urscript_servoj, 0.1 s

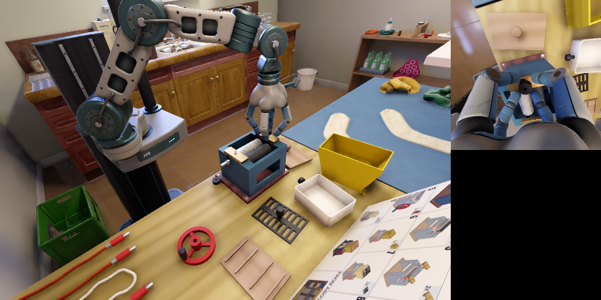R joints 30 -79 33 79 -1 68 117, 497 262 156, 0 0 -100, 39 -92 0, 36, tips 0 -28 157, 28 0 157, 0 28 157, -28 0 157. Torso joints 580. Base. Camera 816 -230 524, -59 55 -60, 73 68 -10
servoj([0.5163, -1.3789, 0.5723, 1.3863, -0.0100, 1.1809, 2.0433])
rq_move(197)
set_thumb([0.000, -0.028, 0.157])
set_index([0.028, 0.000, 0.157])
set_middle([0.000, 0.028, 0.157])
set_ring([-0.028, 0.000, 0.157])
set_torso([0.580])
set_base([0.000, 0.000, 0.0000])

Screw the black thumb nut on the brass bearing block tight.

servoj([0.5635, -1.4286, 0.6066, 1.3323, -0.0119, 1.2032, 1.5457])
set_index([0.027, 0.000, 0.157])
set_middle([0.000, 0.027, 0.157])
set_base([0.000, 0.000, 0.0001])
